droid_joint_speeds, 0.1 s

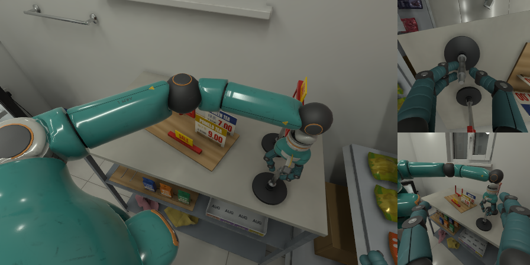R joints 9 53 33 137 124 -59 55, 321 -196 1171, 33 94 -7, 94 -33 8, 126, tips 0 -75 146, 12 74 147, -12 74 147. L joints 101 22 -76 57 -89 89 168, 561 -6 944, 0 2 -100, -39 92 2, 19, tips 0 19 146, 12 -17 147, -12 -17 146. Torso joints 470. Base. Camera 176 -114 1487, 38 53 -76, 82 -57 1

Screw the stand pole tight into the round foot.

[0.00, 0.00, 0.00, 0.00, 0.00, 0.00, 0.00, 0.00, 0.000, 0.000, 0.000, 0.000, 0.000, 0.000, 0.000, 0.000, 0.000, 0.01, -0.02, 0.00, -0.02, 0.00, 0.01, -0.04, 0.93, 0.000, 0.000, 0.000, 0.000, 0.000, 0.000, 0.000, 0.000, 0.000, 0.000, 0.000, 0.000, 0.00]
